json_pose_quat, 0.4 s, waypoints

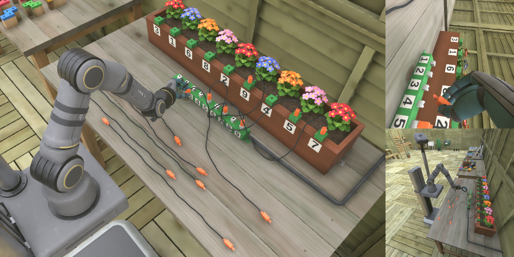R 575 98 113, 75 -22 -62, 45 86 25, 8, tips 13 28 104, 18 49 105, 4 48 105. Base. Camera 12 -572 1035, 40 45 -79, 75 -66 0
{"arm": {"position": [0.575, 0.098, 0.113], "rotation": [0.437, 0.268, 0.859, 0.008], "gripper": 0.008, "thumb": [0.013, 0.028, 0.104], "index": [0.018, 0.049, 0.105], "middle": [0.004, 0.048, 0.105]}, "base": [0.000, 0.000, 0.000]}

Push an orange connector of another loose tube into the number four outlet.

{"arm": {"position": [0.625, 0.094, 0.108], "rotation": [0.565, 0.177, 0.803, -0.064], "gripper": 0.000, "thumb": [0.014, 0.042, 0.100], "index": [0.017, 0.040, 0.101], "middle": [0.004, 0.043, 0.103]}, "base": [0.000, 0.001, 0.000]}
